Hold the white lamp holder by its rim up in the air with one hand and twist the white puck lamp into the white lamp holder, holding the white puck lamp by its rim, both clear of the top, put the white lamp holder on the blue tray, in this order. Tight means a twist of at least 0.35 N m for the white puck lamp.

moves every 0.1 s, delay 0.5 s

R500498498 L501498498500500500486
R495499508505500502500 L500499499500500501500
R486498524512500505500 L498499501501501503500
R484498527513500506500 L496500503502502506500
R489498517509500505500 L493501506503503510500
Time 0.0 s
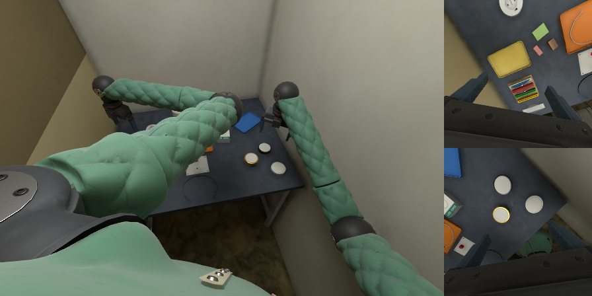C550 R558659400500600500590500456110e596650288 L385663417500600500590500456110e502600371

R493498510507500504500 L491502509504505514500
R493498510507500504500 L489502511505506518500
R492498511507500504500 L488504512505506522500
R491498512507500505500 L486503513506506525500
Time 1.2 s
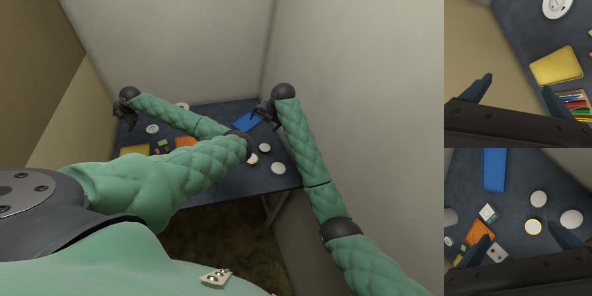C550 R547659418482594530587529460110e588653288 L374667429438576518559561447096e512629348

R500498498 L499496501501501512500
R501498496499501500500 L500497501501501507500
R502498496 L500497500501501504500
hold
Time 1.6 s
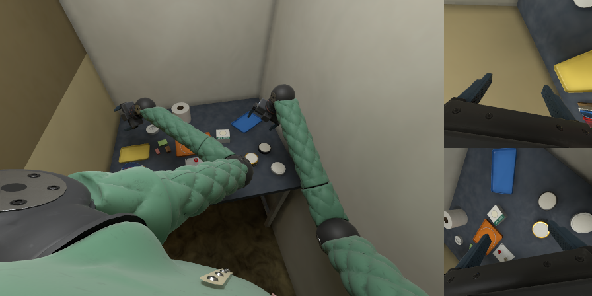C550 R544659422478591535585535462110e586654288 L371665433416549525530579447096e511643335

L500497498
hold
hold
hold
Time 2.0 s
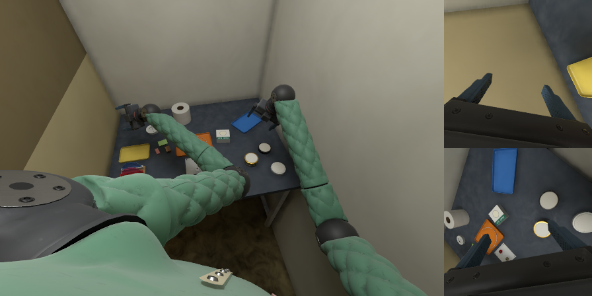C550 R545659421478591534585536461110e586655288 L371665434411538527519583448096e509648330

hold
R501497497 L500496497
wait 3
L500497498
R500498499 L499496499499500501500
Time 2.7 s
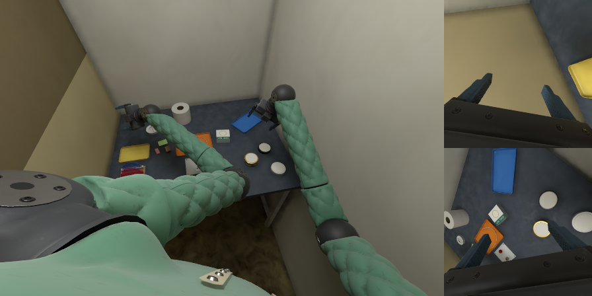C550 R545659421478591534585536461110e586655288 L371665434411537527519583448096e509648330

L497493500498501504500
L494490502498503506500
L491486503497505509500e490505501
L489481506495506512500e489504503
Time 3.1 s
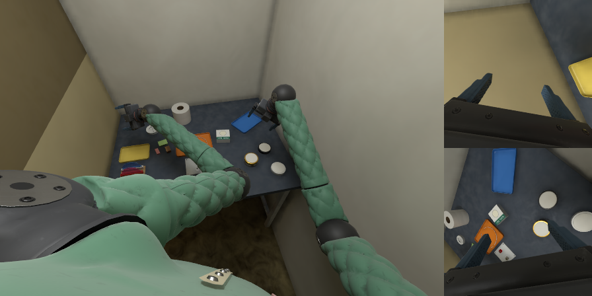C550 R545658421478591534585536461110e586655288 L371664434411537527519583448096e510648330

L488477509494507514500e486506503
L486474511493509517500e483509502
L488472514491510519500e481510501
L490470517489512522500e478512500
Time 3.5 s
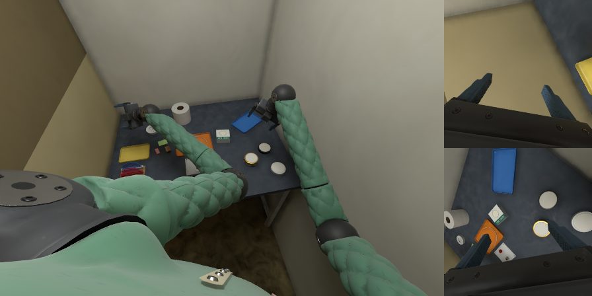C550 R545658421478591534585536461110e586655288 L369661435409531529510582444096e507649329

L492469520487513524500e475513499
L495471522486514525500e473514498
L499471525484515527500e470516497
L503474527482517529500e467518496
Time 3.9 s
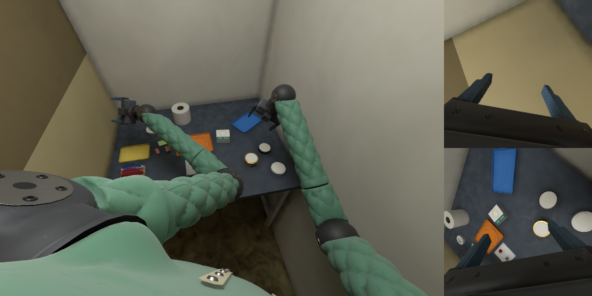C550 R545658421478591534585536461110e586655288 L363651441408513538483574435096e503652330

L508481529480518529500e465518495
L511488529478518530500
L515496529476518531500
L516505527474519531500
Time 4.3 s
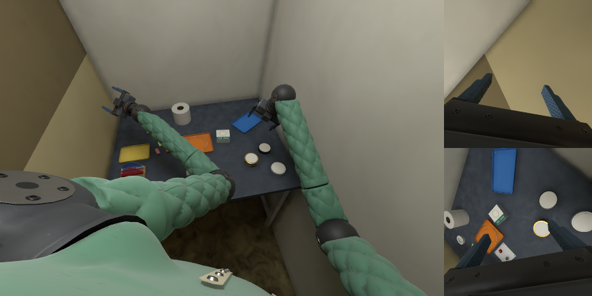C550 R545658421478591534585536461110e586655288 L361639451418490556446545429096e495655331

L517514524472520531500
L517525519471520530500
L515534513469520531500e460512494
L513542507467521532500e462509496
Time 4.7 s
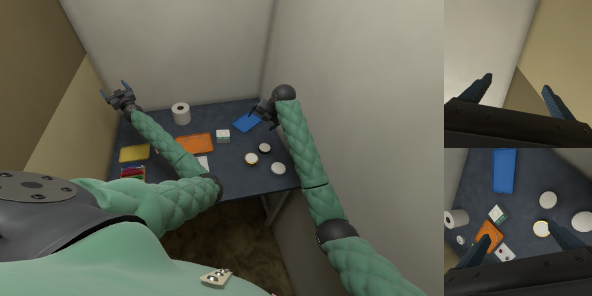C550 R545658421478591534585536461110e587655288 L365635464442481579420493440096e483661329

L513550502464522535500e464507497
L514556497462523540500e465506497
L514553493465524542500e469505497
L515545492470524540500e475503498
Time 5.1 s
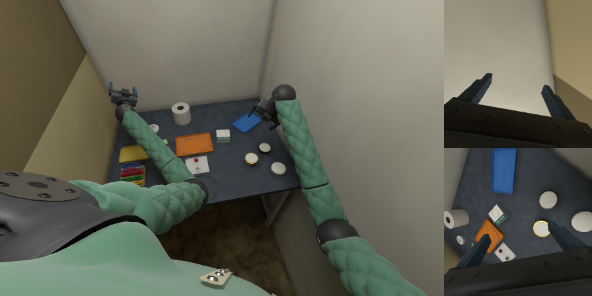C550 R545658421478591534585536461110e587655288 L372646474472501596425438479096e469666327

L515536493476523537500e481501499
R501498498 L514530494480522533500e484500500
L513526494482521530500e487500501
L513523494484521528500e488500502
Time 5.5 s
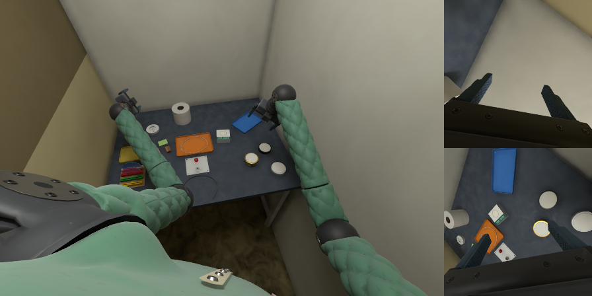C550 R545658421478591534585536461110e587655288 L378669474491542590473412539096e456670324

L511521494485520525500e490499502
L509518493486519523500e491498503
L508517492487519521500e491498502
L507515492488517519500e492499503
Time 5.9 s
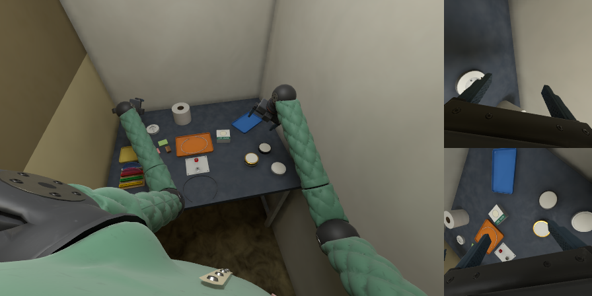C550 R546658421478591534585536461110e587655287 L384684471490565575534431564096e450671321

L506513493489515517500e493499503
L504510494491513514500e494498504
L503509494491511512500e495497505
L502507494493509509500e496497505
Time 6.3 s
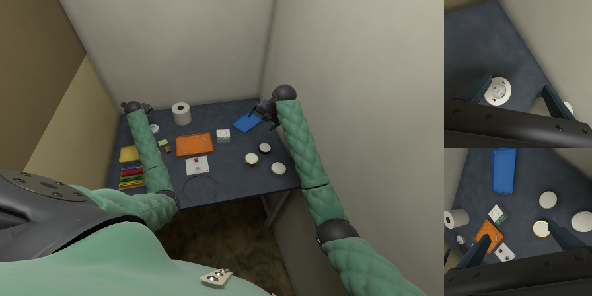C550 R546658421478591534585536461110e587655287 L388693469486576564571463560096e446672319

L502504495495507507500e496498505
L501502496496505505500e497497505
L501500497498503503500
L501499498
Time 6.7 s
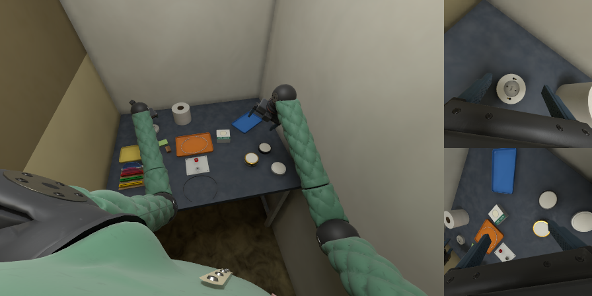C550 R546658421478591534585536461110e587655287 L390699467480581555588490547096e444673318

L501498498500500500500
hold
hold
L500498499
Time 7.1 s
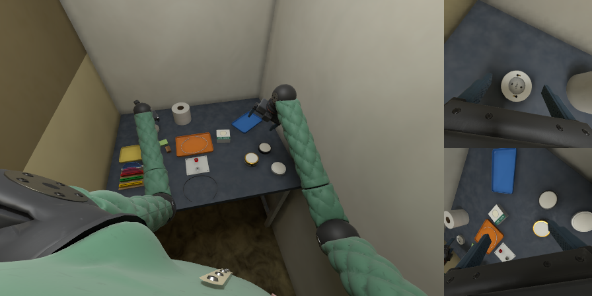C550 R546658421478591534585536461110e587655287 L390701466478582552592500540096e443673318

hold
L500499500
L501501501
L502504502
L502509502
L501514501
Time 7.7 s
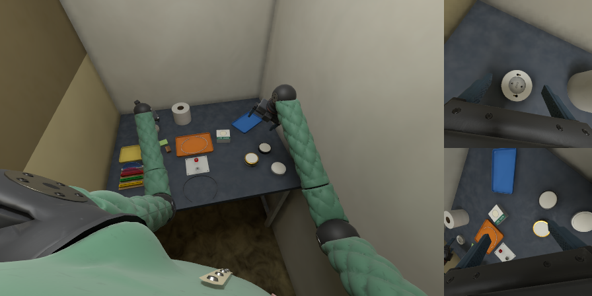C550 R546658421478591534585536461110e587655287 L390701465478583552592500540096e443673318

L501518499
L501520498
L501518498
L500512499
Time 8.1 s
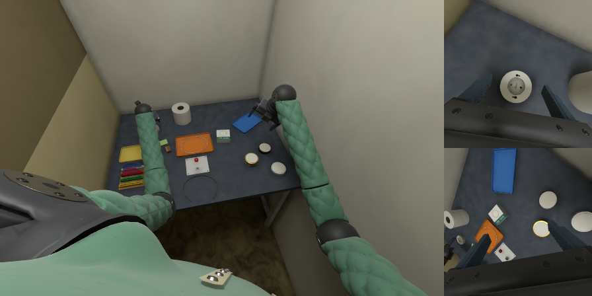C550 R546658421478591534585536461110e587655287 L390704467478583552592500540096e443672318

L500507499
L501503499
hold
hold
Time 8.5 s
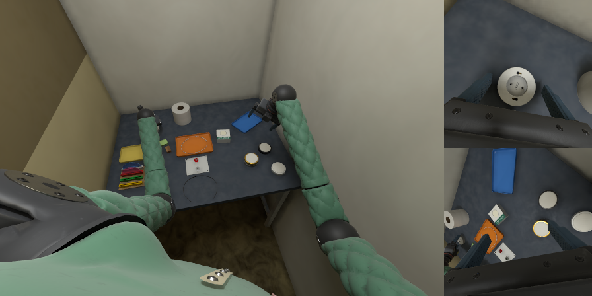C550 R546658421478591534585536461110e587655287 L391713467478583552592500540096e442673317

L500497499500500500467
hold
hold
hold
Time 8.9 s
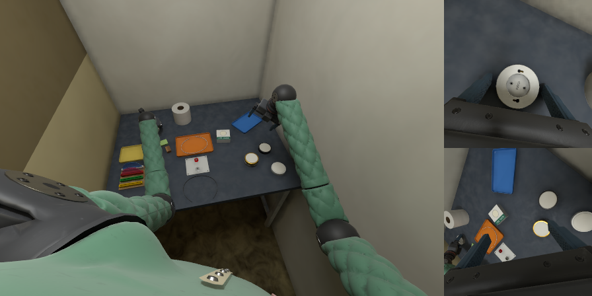C550 R546658421478591534585536461110e587655287 L391716467478583552592500540096e442673317

hold
hold
hold
hold
R500499498500499501486 L500494498
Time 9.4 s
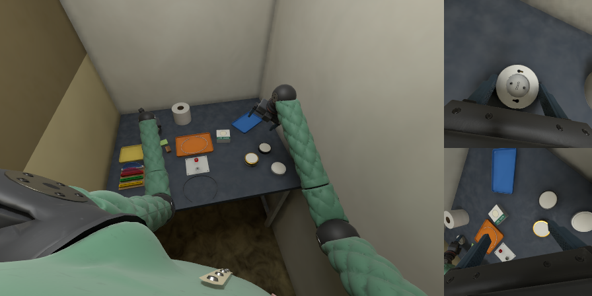C550 R546658421478591534585536461110e587655287 L391716467478583552592500540077e442673318

R500499496501498502500 L501489498
R499500494502498502500 L502481498
R498501492503497503500 L505476496500500498500
R497503490505495505500 L511476492500499495500
R497504488506494507500 L519480488500499493500
R496503487507494508500 L528482483500499489500
R494503487508494509500 L536483479499499486500
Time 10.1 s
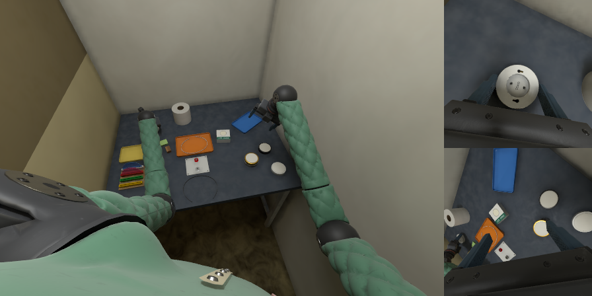C550 R545659420475590535585538463096e588656286 L391712467478583552592500540077e442673317

R493503487509493509500 L544481474499499483500
R492504487510493509500 L551479471498500480500e538501494
R491503488510494509500 L555478469497501478500
R490502489510494508500 L556478470496502478500
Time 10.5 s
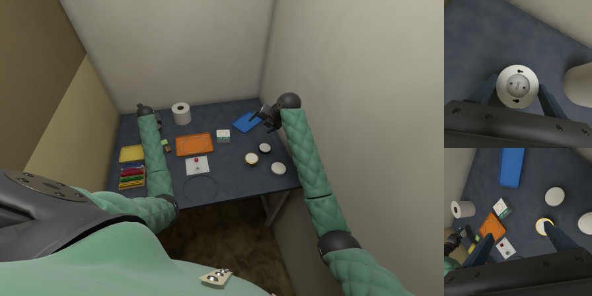C550 R544661416464585540583548473096e588661278 L399704462486585551591490541077e448674315

R489501489511493508500 L556479470496503479500
R488502489512493508500 L556479470495505479500
R488501490512494508500 L556479470494505479500
R487501491512494509500 L558478469493506478500e539490500
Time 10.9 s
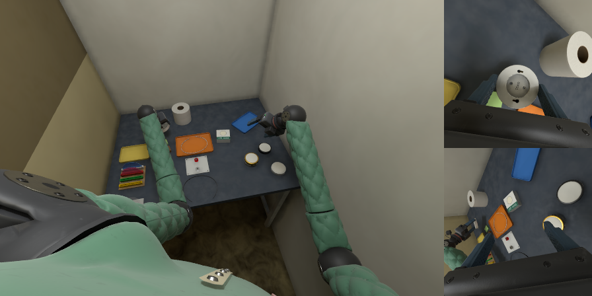C550 R540662411449573546578561489096e587668269 L419695451510586549584466542077e463675311

R487501491513494509500 L557479470492506479500e537489501
R486500491514493508500 L559479470491507478500e518497493
R485500491514493508500 L559480469490507478500e494508483
R484499492514494508500 L557480469490508479500e481513479
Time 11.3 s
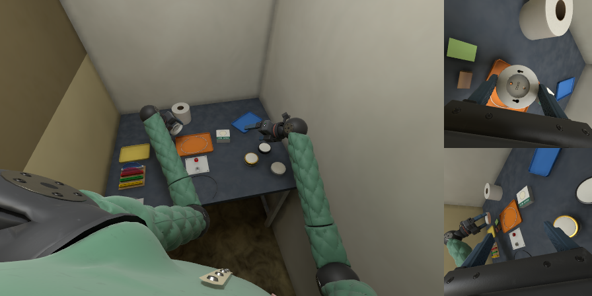C550 R535664407437558552571571508096e584673260 L443687438539582542572444541077e478674307

R483499493515494508500 L557480469488508479500e478513481
R483499493515493507500 L555480470487508479500e478511483
R484499493515493507500 L554482472487508480500e480509486
R486498495514494506500 L549484475487507482500e482507488
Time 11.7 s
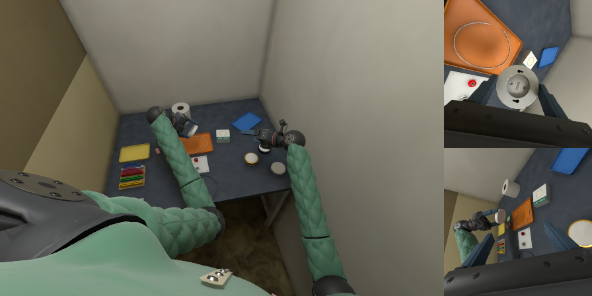C550 R528664404425539554560575528096e579677252 L467678426566570528556429543077e486674302

R487499495511495505500 L541486479489506485500e481506491
R490498496509496504500 L531489484491504488500e482505494
R493498497506497502500 L521492488493503491500e486504498
R496498497504498501500 L513495492496502495500e490502501
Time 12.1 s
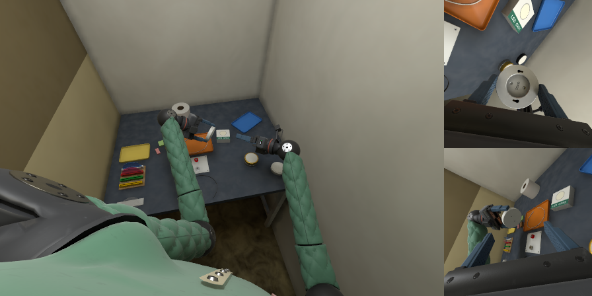C550 R521664402417518553548572550096e574679249 L491671414586551509540424551077e478679293

R498498498 L506497496498501498500e495500503
L503498498e498499504
hold
hold
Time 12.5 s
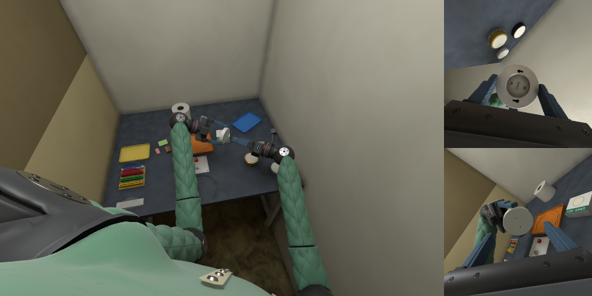C550 R517664401413507549540567562096e569680248 L505667408594535497530425559077e471681289

hold
hold
hold
hold
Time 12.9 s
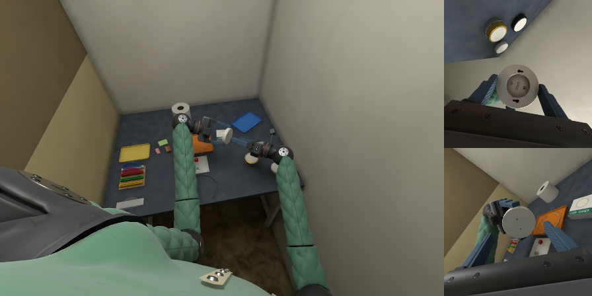C550 R516665400413505549539566564096e568680248 L507666407594534495529426560077e470682288

hold
R499499499
R497499501500501500500
R493499503
R489499505500501499500
R486499507 L500499499
R484499508499501499500
R486499507499502499500
R488499505
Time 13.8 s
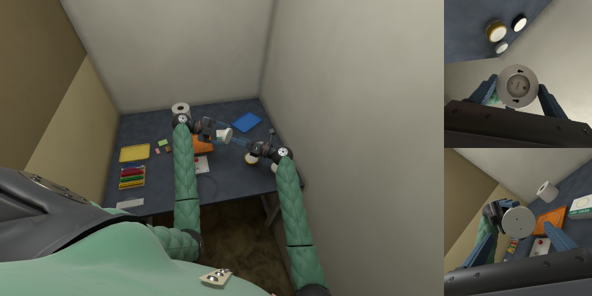C550 R515665401413505549540566563096e567680249 L507666407594534495529426560077e470682288

R492499503
R495498501
R499498500 L501498499
hold
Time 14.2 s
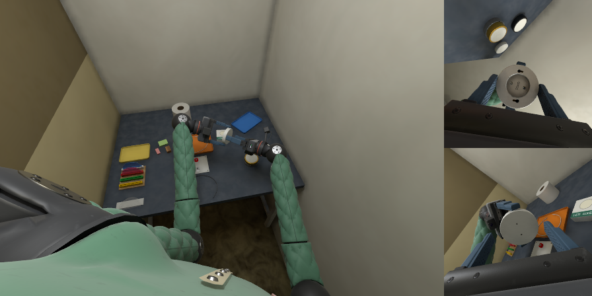C550 R509665405414507550542566562096e564679252 L507667407594534495529426560077e470682288

R501499499500500499467
hold
R500498498
hold
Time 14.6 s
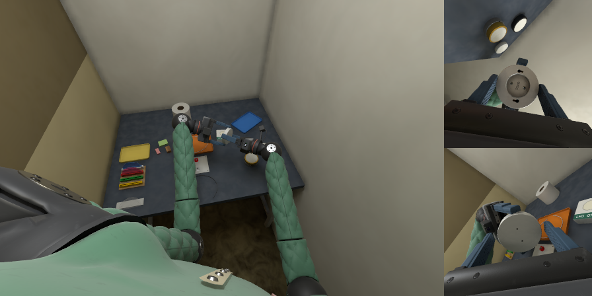C550 R505665406414507551542566562096e562678253 L507666407594534495529426560077e470682288

hold
R500497498500500501500
hold
hold
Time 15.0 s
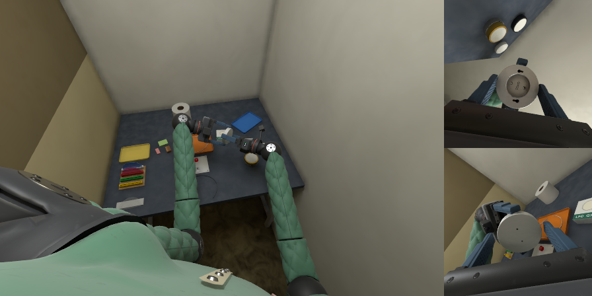C550 R506666407415508551543566561078e563678253 L507666407594533495529426560077e470682288

L500498498500500500500
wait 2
R500498498 L501499499
L500498499
hold
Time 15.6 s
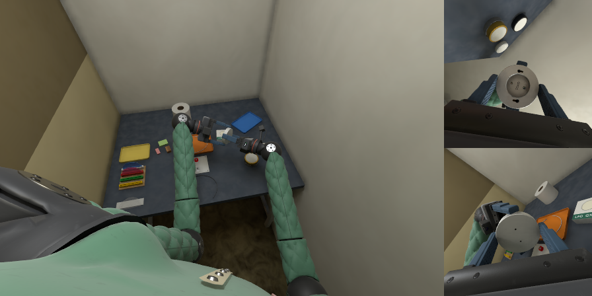C550 R506666407415508551543566561077e562678253 L507666407594533495530426560077e470682289

hold
hold
L501498498500500500519
hold
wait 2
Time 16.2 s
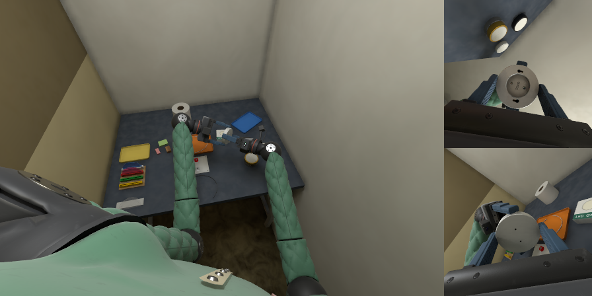C550 R505665407415508551543566561077e562678253 L507666407594534495530426560077e470682289

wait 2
L497500502e492500506
R501498498 L494501505501499500500e483501507
R503499496 L492501507501500501500e472501510
R505500493501501500500 L494502507501501503500e465500513
R511501487502503500500 L503505505502502506500e463500514
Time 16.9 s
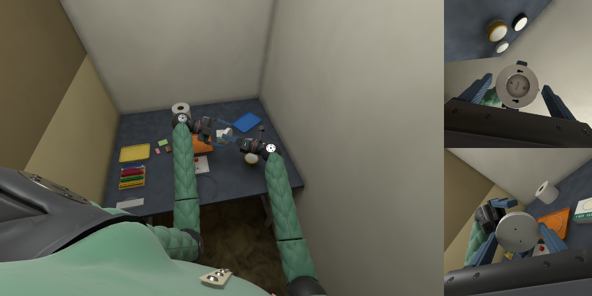C550 R505665406415508551543566561077e562678253 L507666406594534495530426560096e470682288

R518502480503504500500 L517508501503504510500e463498516
R525504473504505500500 L531511498505506514500e470495520
R530506467505506500500 L541514496506508518500e484493523
R536510461506507500500 L548518494507509521500
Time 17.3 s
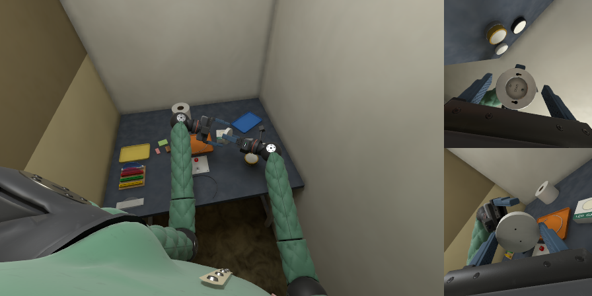C550 R506666406415508551543566561077e563679252 L504667409594535495531426560096e459683291

R539509458507508501500 L551519492509510522500
R540509457507508501500 L551521491510511523500
R539510456507509500500 L551521489510512523500
R539509456507509500500e494503451 L548522487510512522500
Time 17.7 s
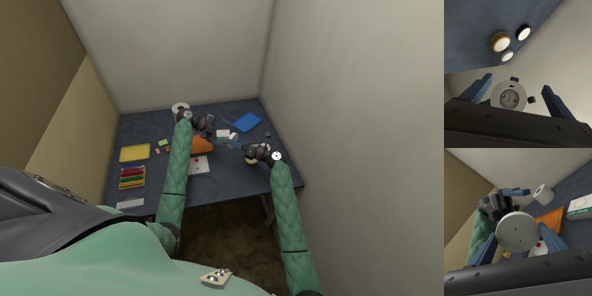C550 R515668397418506557548563561077e565683237 L513672410586550491547430553096e447681297

R540510455507509500500e492501452 L549523486512512522500
R540509456507508500500e491499455 L548523484513512522500
R540509457507508500500 L546522483513512522500
R538509459507508500500 L544521482513512521500
